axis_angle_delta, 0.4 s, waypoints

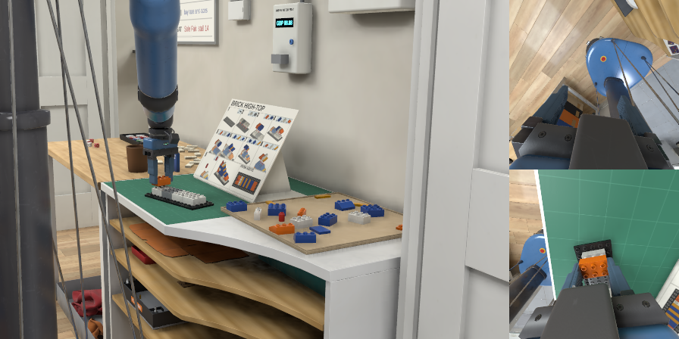R 551 94 55, 0 0 -100, 94 -33 0, 46. L 134 225 100, -9 -1 -100, 0 -100 1, 94. Base. Camera -1000 -957 451, 88 42 -19, 43 -90 1

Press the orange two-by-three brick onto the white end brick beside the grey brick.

right position: 0.0 0.0 -0.5; gripper: 3.7
left position: 0.0 0.0 0.0
base: 0.0 0.0 0.0
